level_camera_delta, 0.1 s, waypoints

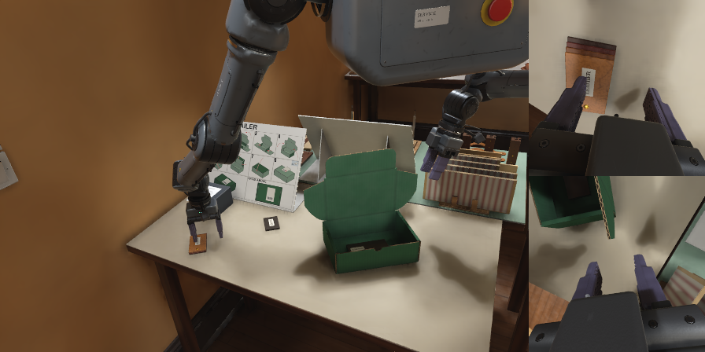R 430 590 1007, -33 94 -7, -10 3 99, 43. L -271 754 1016, 0 100 0, 99 0 12, 74. Base. Camera 1565, -5 48 88, 99 11 0

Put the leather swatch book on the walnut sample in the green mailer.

R500499501500501500500 L481500499500500500500 B500500500
